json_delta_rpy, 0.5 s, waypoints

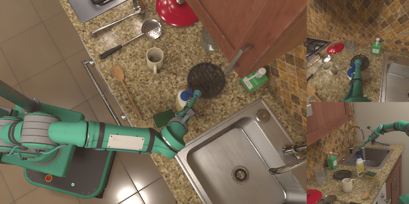R 670 341 1151, 22 77 -59, 96 -27 0, 40. Camera 581 -17 2276, -6 24 -97, 97 24 0

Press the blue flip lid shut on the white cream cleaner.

{"arm": {"position": {"x": -33.5, "y": -3.9, "z": -0.5}, "rotation": {"roll": -0.1, "pitch": 0.1, "yaw": 0.1}}}
